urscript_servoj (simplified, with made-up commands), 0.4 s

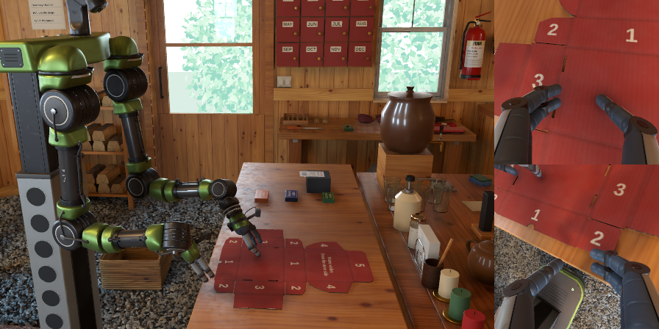R joints 14 -11 113 57 -111 52, 425 -156 868, 36 36 -86, 52 -85 -13, 40, tips 0 -29 146, 12 28 146, -12 28 146. L joints -19 1 99 20 -64 100, 567 72 846, 49 20 -85, 13 -98 -15, 51, tips 0 38 146, 12 -30 147, -12 -30 147. Torso joints 654. Base. Camera 716 -1502 1650, -11 95 -30, 99 11 -1
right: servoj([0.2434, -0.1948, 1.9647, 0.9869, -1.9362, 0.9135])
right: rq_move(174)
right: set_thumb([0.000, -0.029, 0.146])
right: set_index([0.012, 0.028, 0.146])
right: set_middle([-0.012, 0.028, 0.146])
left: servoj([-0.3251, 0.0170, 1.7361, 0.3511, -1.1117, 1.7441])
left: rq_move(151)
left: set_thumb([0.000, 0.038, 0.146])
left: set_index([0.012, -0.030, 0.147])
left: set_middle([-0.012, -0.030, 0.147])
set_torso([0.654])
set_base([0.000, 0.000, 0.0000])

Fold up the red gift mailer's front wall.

right: servoj([-0.0236, -0.2608, 2.0986, 0.6871, -1.8558, 0.8517])
right: rq_move(173)
left: servoj([-0.3296, 0.0234, 1.6996, 0.3226, -1.1341, 1.7423])
left: rq_move(190)
left: set_thumb([0.000, 0.027, 0.146])
left: set_index([0.012, -0.031, 0.147])
left: set_middle([-0.012, -0.031, 0.147])
set_torso([0.653])
set_base([0.000, 0.000, 0.0004])
